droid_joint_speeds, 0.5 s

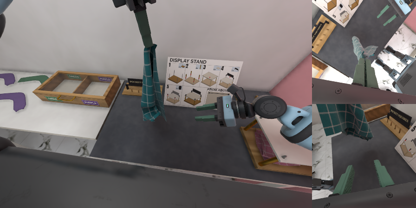R joints 76 61 -69 117 108 -42 -42, 439 -130 1004, 15 82 -55, 98 -18 0, 45. L joints 131 26 -75 92 114 -102 8, 437 73 1278, 7 -20 -98, -91 -41 2, 2. Torso joints 473. Base. Head 8 50. Camera 145 11 1389, 64 9 -77, 14 -99 0

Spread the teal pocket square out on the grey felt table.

[-0.11, 0.01, 0.09, 0.08, 0.11, 0.22, -0.05, 0.62, 0.08, -0.03, -0.09, 0.01, -0.03, 0.00, 0.65, 1.00, 0.000, 0.000, 0.000, 0.000, 0.00, 0.00]
